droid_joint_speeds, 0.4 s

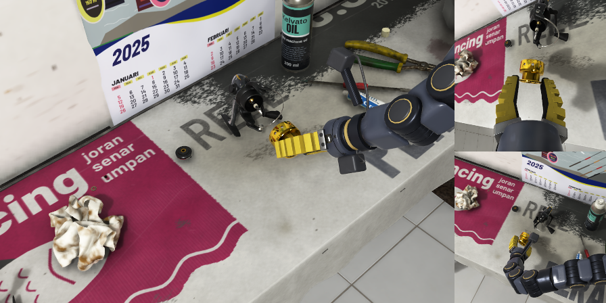R joints -31 30 -7 8 -50 26 -26, 532 204 69, 42 -65 -64, -89 -15 -44, 36. Camera 785 619 564, -23 -66 -72, -92 39 -6

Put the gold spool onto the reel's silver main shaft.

[0.05, -0.05, 0.00, 0.10, -0.23, -0.08, 0.69, 0.65]
